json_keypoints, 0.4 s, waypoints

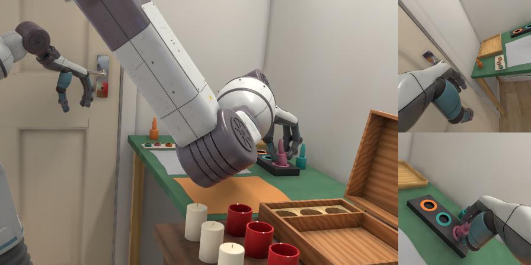R 743 -256 855, 16 -5 -99, 94 -28 17, 23, tips 22 36 153, 34 80 154, 9 80 154. L 428 327 930, 14 2 -99, -99 -8 -14, 58, tips 22 -19 153, 30 -97 155, 6 -97 155. Base. Camera -432 -942 1198, 74 64 -22, 66 -74 8
{"right": {"points": [724.0, -249.8, 973.3, 722.9, -250.0, 851.3, 763.8, -262.3, 858.7], "thumb": [21.8, 36.2, 152.6], "index": [33.9, 80.0, 154.4], "middle": [9.0, 79.8, 154.1]}, "left": {"points": [411.3, 325.1, 1048.4, 389.8, 323.7, 924.1, 466.6, 330.1, 935.1], "thumb": [21.7, -19.1, 152.7], "index": [29.8, -97.3, 154.6], "middle": [5.9, -97.4, 154.7]}, "base": [0.0, 0.0, 0.000]}

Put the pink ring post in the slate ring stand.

{"right": {"points": [724.8, -249.7, 970.4, 726.7, -251.1, 849.6, 753.7, -259.2, 853.4], "thumb": [22.9, 51.0, 148.6], "index": [32.7, 72.5, 152.3], "middle": [8.6, 73.0, 151.3]}, "left": {"points": [411.4, 325.3, 1048.4, 388.9, 323.6, 924.2, 465.9, 329.9, 934.7], "thumb": [21.8, -18.9, 152.7], "index": [29.6, -97.1, 154.2], "middle": [5.9, -96.9, 154.3]}, "base": [-0.2, -0.4, -0.001]}
